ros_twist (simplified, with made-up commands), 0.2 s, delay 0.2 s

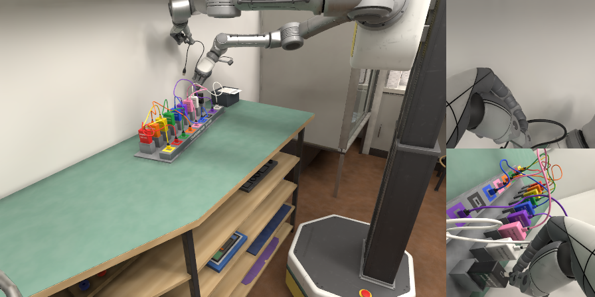R 834 -101 957, 50 4 -87, -8 100 0, 0, tips 17 42 134, 18 57 135, 7 49 68, -11 47 60. L 841 -74 1169, -15 -56 -81, -96 26 0, 0, tips 19 -46 123, 20 -57 125, 7 -48 67, -11 -47 60. Base. Camera 59 1103 1373, 42 -77 -48, -89 -45 -4

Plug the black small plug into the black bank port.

right_twist: {linear: {x: 0.000, y: 0.000, z: 0.000}, angular: {x: 0.00, y: 0.00, z: 0.00}}
right_gripper: {position: 0.000}
right_thumb: {thumb_x: 0.000, thumb_y: 0.000, thumb_z: 0.000}
right_index: {index_x: -0.001, index_y: -0.004, index_z: -0.005}
right_middle: {middle_x: 0.000, middle_y: 0.000, middle_z: 0.000}
right_ring: {ring_x: 0.000, ring_y: 0.000, ring_z: 0.000}
left_twist: {linear: {x: 0.000, y: -0.002, z: 0.000}, angular: {x: 0.00, y: 0.00, z: 0.00}}
left_gripper: {position: 0.001}
left_thumb: {thumb_x: 0.000, thumb_y: 0.000, thumb_z: 0.000}
left_index: {index_x: 0.000, index_y: 0.000, index_z: 0.000}
left_middle: {middle_x: 0.000, middle_y: 0.000, middle_z: 0.000}
left_ring: {ring_x: 0.000, ring_y: 0.000, ring_z: 0.000}
cmd_vel: {linear: {x: 0.000, y: 0.000}, angular: {z: 0.00}}
